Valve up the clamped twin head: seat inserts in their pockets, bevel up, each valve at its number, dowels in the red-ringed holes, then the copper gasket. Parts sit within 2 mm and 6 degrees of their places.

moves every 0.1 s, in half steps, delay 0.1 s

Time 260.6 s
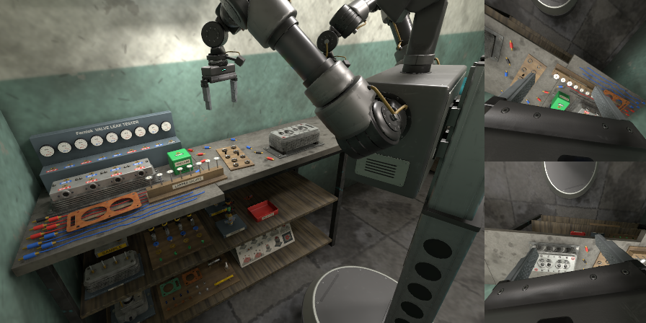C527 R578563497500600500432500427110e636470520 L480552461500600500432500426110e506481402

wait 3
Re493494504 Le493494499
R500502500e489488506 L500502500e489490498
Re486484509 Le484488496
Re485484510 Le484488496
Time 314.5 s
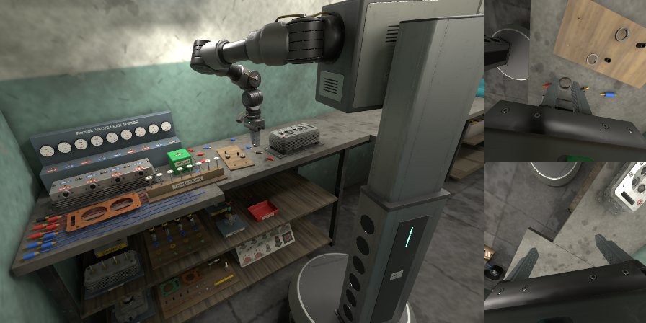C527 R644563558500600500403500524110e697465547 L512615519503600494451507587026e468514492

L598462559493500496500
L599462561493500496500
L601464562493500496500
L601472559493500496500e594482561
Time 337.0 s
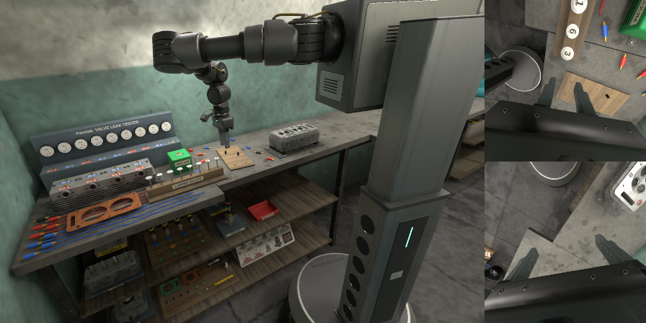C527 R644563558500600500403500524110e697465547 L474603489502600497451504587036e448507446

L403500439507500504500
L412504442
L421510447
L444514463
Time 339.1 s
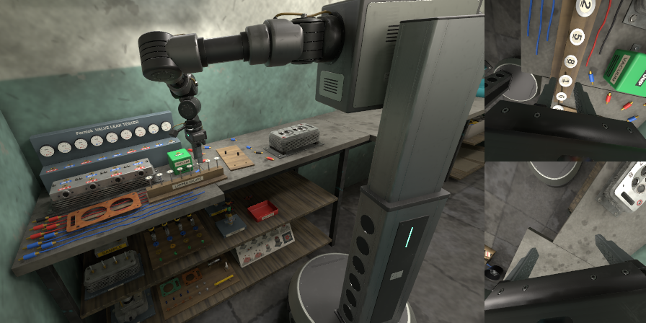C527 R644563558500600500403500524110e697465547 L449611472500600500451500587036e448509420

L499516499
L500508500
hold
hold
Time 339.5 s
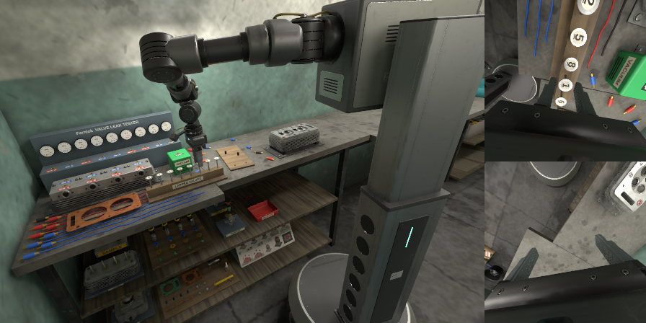C527 R644563558500600500403500524110e697465547 L449614472500600500451500587036e448510422

L500498500500500500465
hold
L500500500
hold
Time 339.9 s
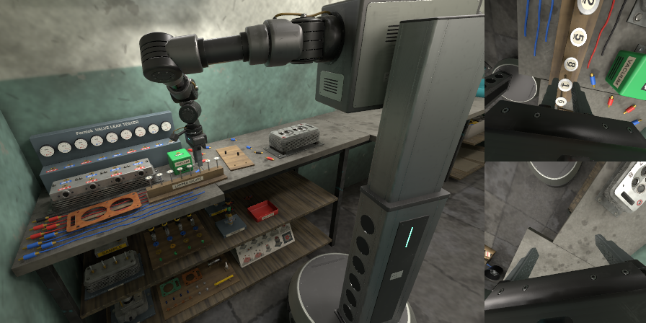C527 R644563558500600500403500524110e697465547 L449614472500600500451500587026e448510422

L500498500
L500488500
L500474500
L500456500
L501444499
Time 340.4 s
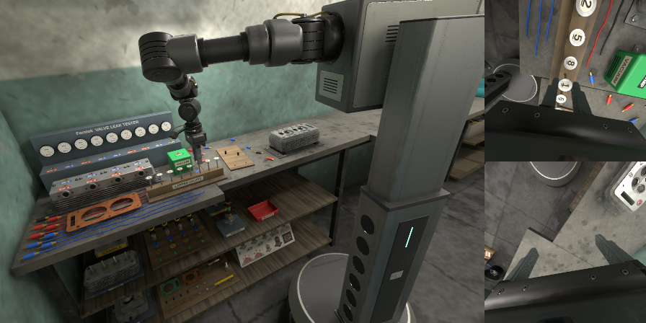C527 R644563558500600500403500524110e697465547 L449611472500600500451500587026e448509421

L501450499
L506464497
L521474487
L536474473
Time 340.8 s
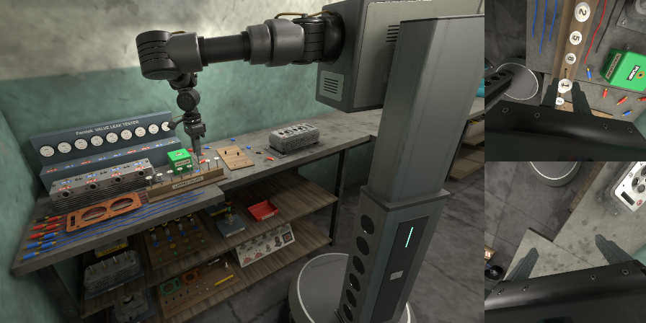C527 R644563558500600500403500524110e697465547 L450602472500600500451500587026e448508417

L544480468501500501500
L543486469
L536494476501500501500
L532496486
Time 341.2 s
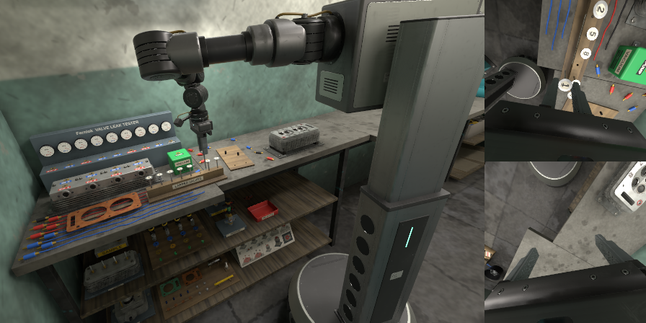C527 R644563558500600500403500524110e697465547 L458598466499600501451499587026e450508410

L545496501503500500500
L567492516
L587490536503500500500
L596490552501500501500
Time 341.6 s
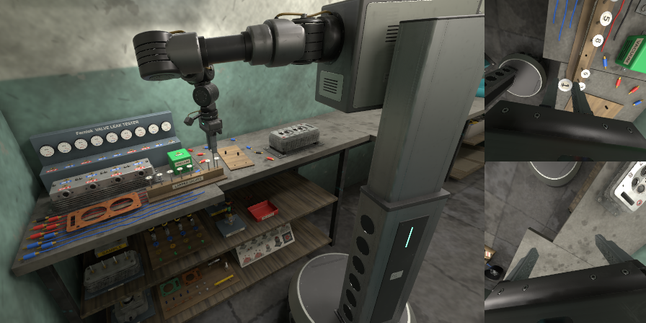C527 R644563558500600500403500524110e697465547 L468597467498600503451497587026e450508411

Re500498500 L597490566503500503500e487486633
L593490574506502503500e496480650
L587488577507500504500e509482657
L587490577507500501500e522486661
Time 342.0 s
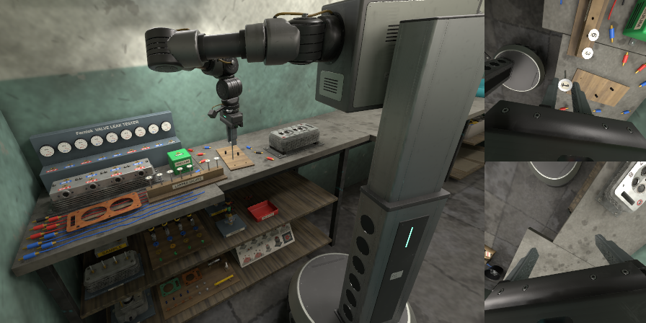C527 R644563558500600500403500524110e697465547 L487595481496600506452493587026e447506436

L587490579507500501500e540472664
L586490581506500503500e554470661
L583488581e568472652
L582490582504500501500e575478634
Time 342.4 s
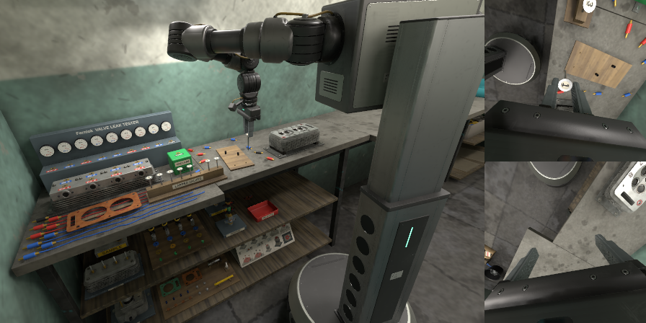C527 R644563558500600500403500524110e697465547 L504593496494599510452489587026e454501469

L583488584504500501500e587464626
L580492581506500503500e588466611
L582488582506500503500e593468599
L582490582506500503500
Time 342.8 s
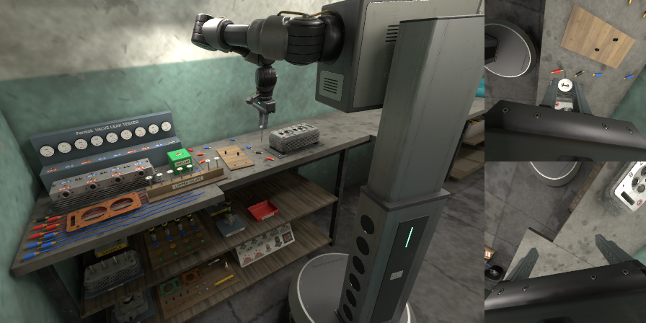C527 R644563558500600500403500524110e697465547 L519591513492599512452485586026e470495495

L582490585506500503500
L580492584507500501500
L577494581507500501500
L573498577
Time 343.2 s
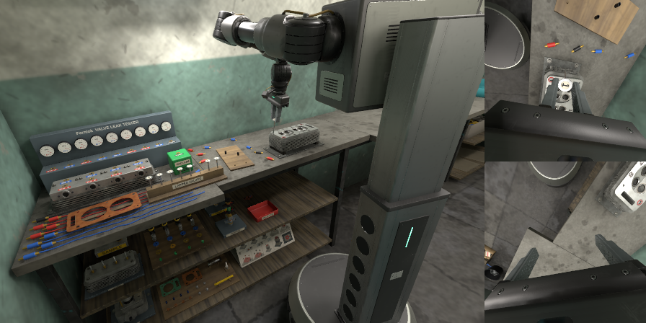C527 R644563558500600500403500524110e697465547 L536590530491598516452481586026e488492510

L558506563
L540514546
L519516526
L506512511
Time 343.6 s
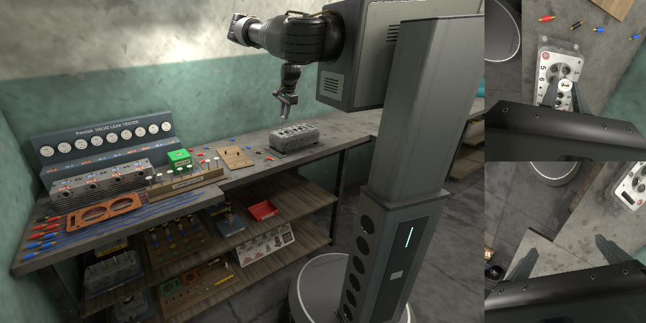C527 R644563558500600500403500524110e697465547 L546591542490598517452480585026e501494518

L499508501501500501500
hold
hold
hold
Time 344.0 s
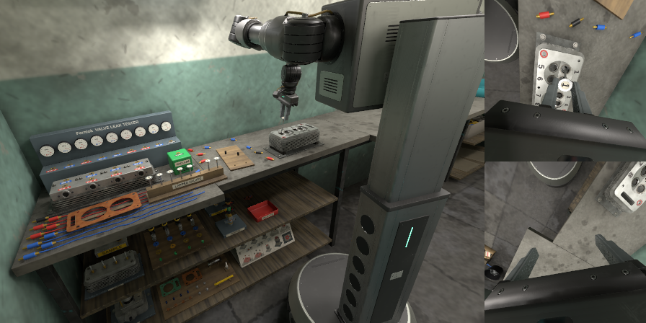C527 R644563558500600500403500524110e697465547 L546593543490598518452479585026e502496519

hold
hold
L497498497
hold
hold
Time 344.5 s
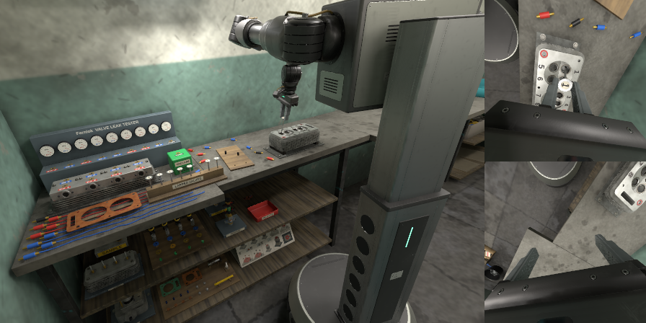C527 R644563558500600500403500524110e697465547 L546593543489598518452480585026e502496519

hold
L499510501
L497520503e501508501
L497532506501500499500
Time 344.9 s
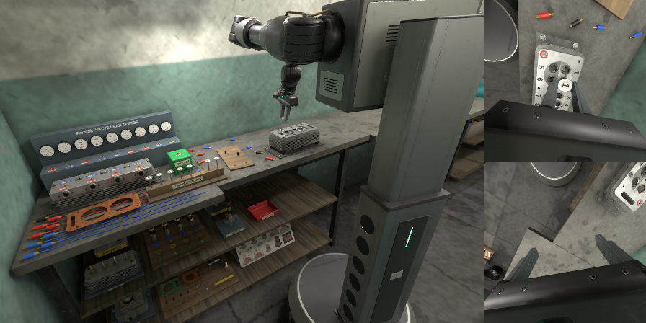C527 R644563558500600500403500524110e697465547 L546594543489598517452480585026e502496519

L497536509
L497532506
L497522503
L499514501
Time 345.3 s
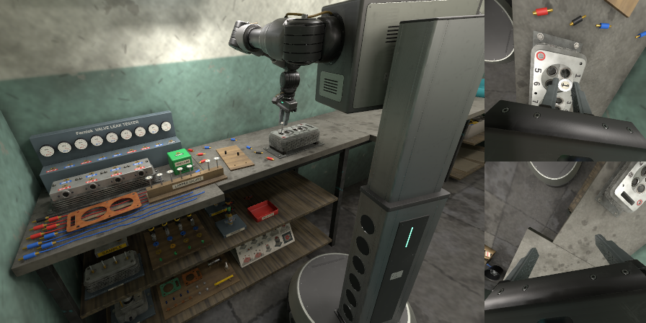C527 R644563558500600500403500524110e697465547 L545600544490598518452479585026e502501519

L497510503
L499506501
L500504500
hold
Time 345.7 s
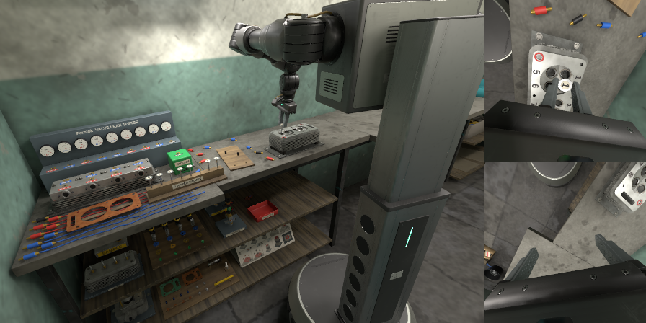C527 R644563558500600500403500524110e697465547 L545602545490598518452479585026e502503519

hold
hold
L499510501
L497524506
L496540507
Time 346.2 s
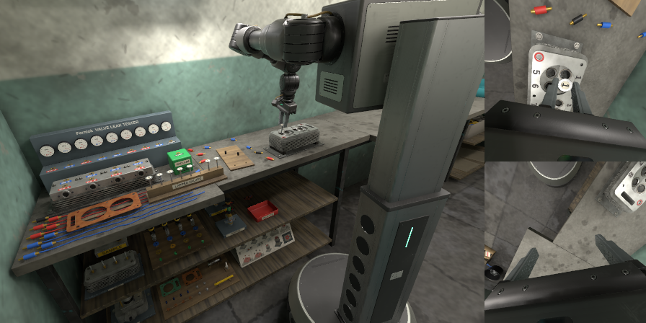C527 R644563558500600500403500524110e697465547 L545603545490598518452479585026e502503520

L496546510
L496538507
L496522504500500500510
L499510501500500500505
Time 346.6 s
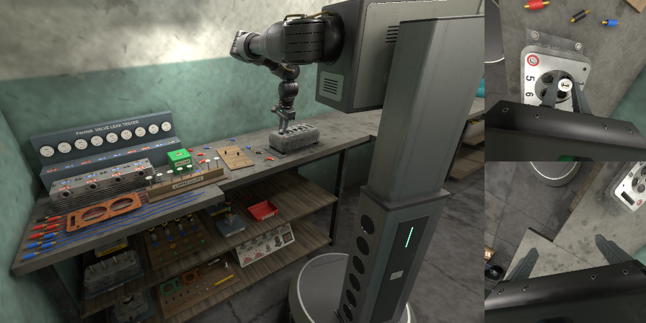C527 R644563558500600500403500524110e697465547 L544611546490598518452479585026e502510520

hold
hold
hold
hold
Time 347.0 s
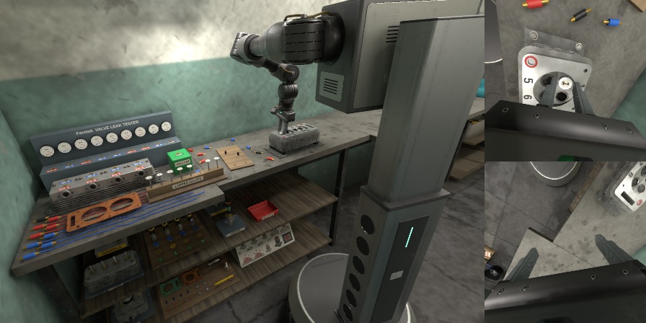C527 R644563558500600500403500524110e697465547 L544612547490598518452479585031e502511520

L500498500
L501492499
L501484496500500500505
L494480492
L483480484e483478492
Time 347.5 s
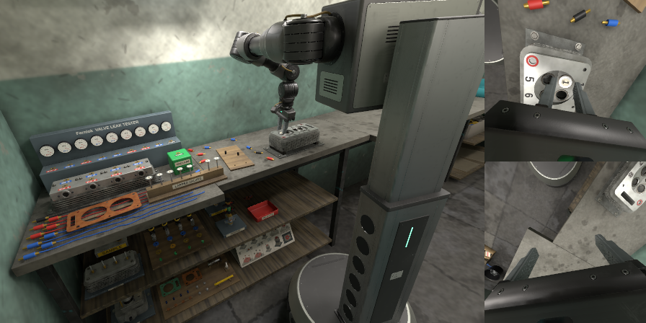C527 R644563558500600500403500524110e697465547 L544610546490598518452479585036e502510520

L459482467
L438484452
L419490440499500499500
L409490436496500496500
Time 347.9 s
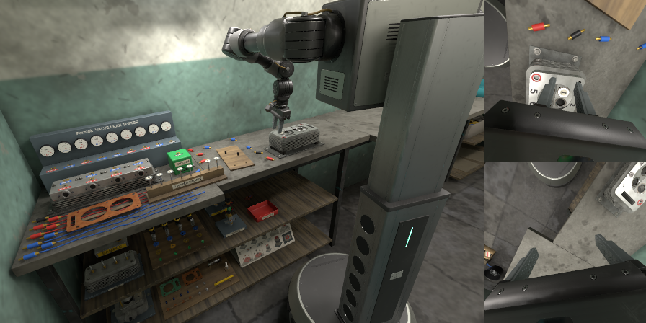C527 R644563558500600500403500524110e697464547 L535607539490598518452479585036e495506516

L405494432493500496500e402488429
L405496432e409488422
L405498432496500499500e413490418
L406496433496500499500
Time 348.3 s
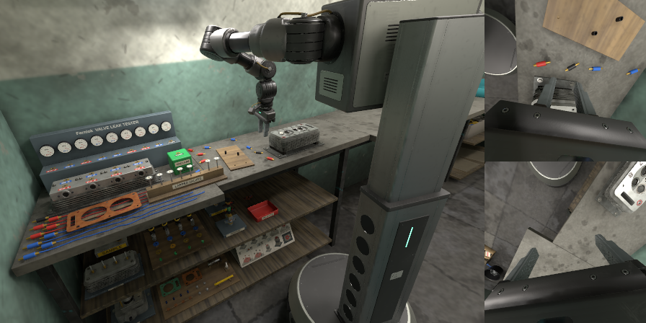C527 R644563558500600500403500524110e697465547 L517606526492599515452483586036e476504502

L406496433494500497500
Re500502500 L406498433494500497500e420514381
L405498435496500499500e427518376
L403498434496500499500e441508373
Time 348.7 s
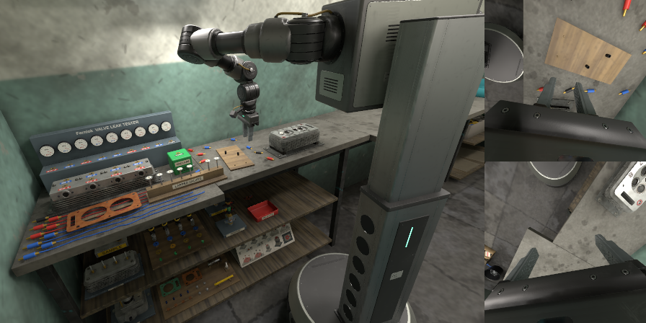C527 R644563558500600500403500524110e697465547 L498605512494599512451487586036e459504480

L403496434496500499500
L406496433496500499500
L406498433496500499500
L406498433496500499500
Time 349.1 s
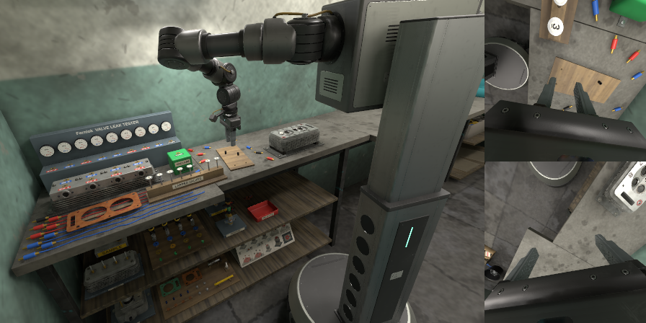C527 R644563558500600500403500524110e697465547 L479604499495599509451490587036e449505455

L405498435496500499500
L403496434496500499500
L405496432496500499500
L406496433496500499500
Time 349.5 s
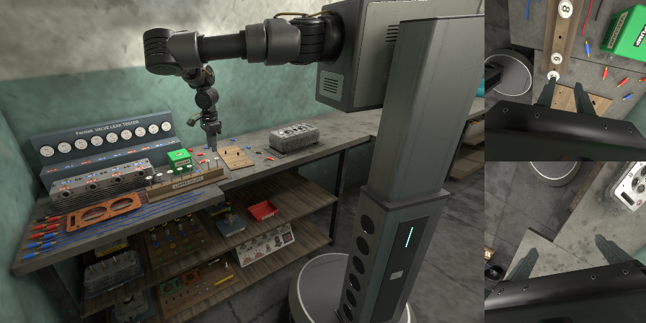C527 R644563558500600500403500524110e697465547 L460604485497600506451493587036e447506432

L406498433496500499500
L405498435494500497500
L406500433494500497500
L408500435493500499500
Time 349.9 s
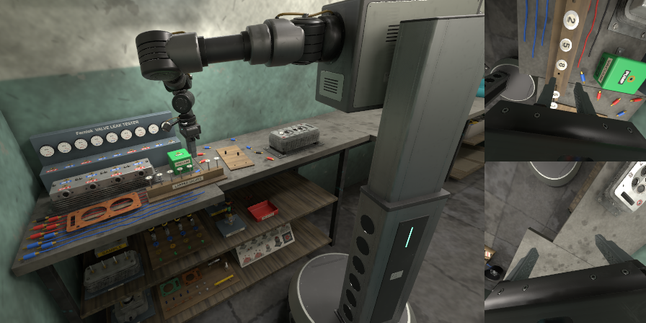C527 R644563558500600500403500524110e697465547 L442603472499600503451497587036e449508416

L412504436
L422508449497500500500
L447514463
L468516478
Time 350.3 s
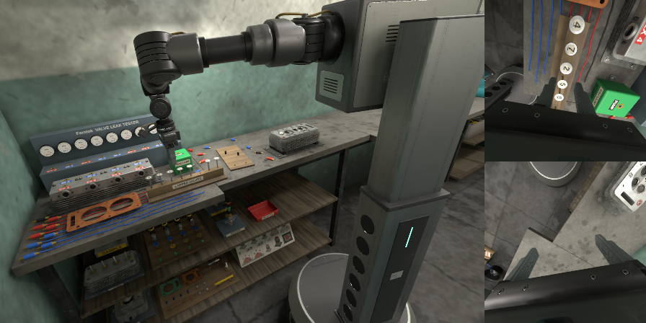C527 R644563558500600500403500524110e697465547 L425605459500600500451500587036e450509411

L486510492
L496504499
hold
hold
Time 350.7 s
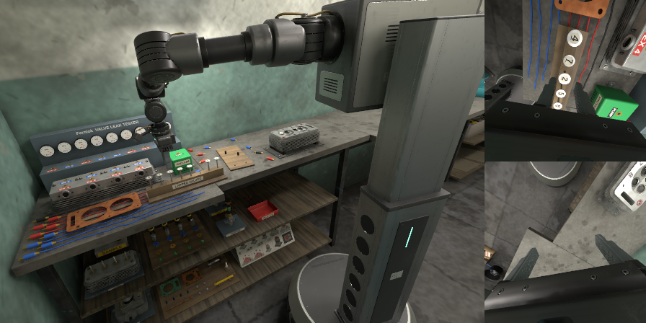C527 R644563558500600500403500524110e697465547 L422607458500600500451500587036e450509411

hold
hold
hold
L501500501
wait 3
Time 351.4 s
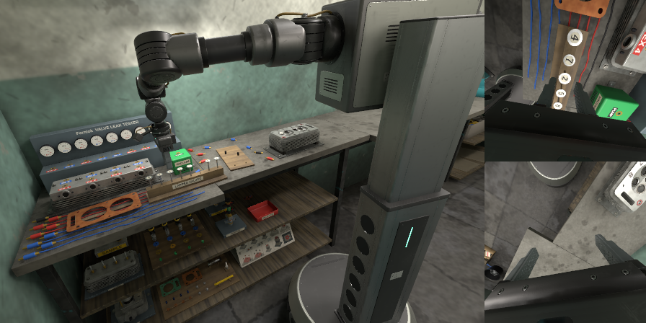C527 R644563558500600500403500524110e697465547 L423607458500600500451500587036e450509411

L501510499
L501520499
L501528499
L500530500500498500500
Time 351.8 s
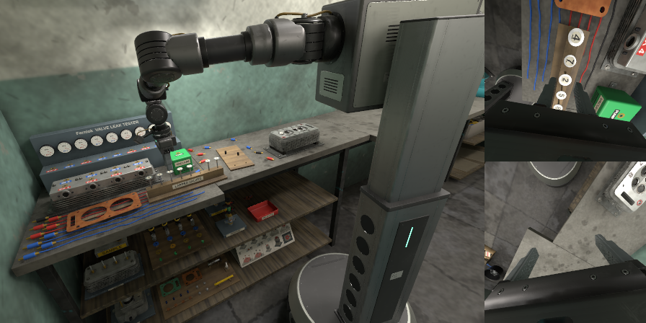C527 R644563558500600500403500524110e697465547 L423609458500600500451500587036e450509412

L500526500
L500516500
L501508499
hold
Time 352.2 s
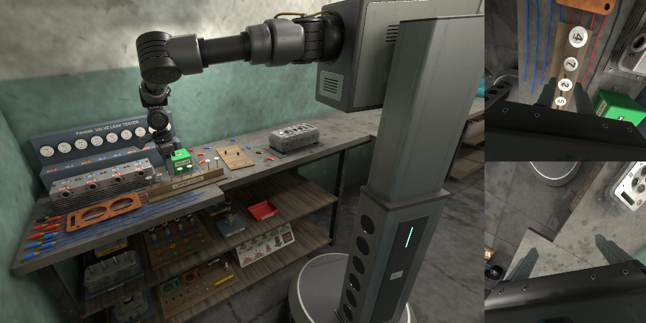C527 R644563558500600500403500524110e697465547 L423614458500600500451500587036e449509414

hold
L500498500500500500464
hold
hold
hold
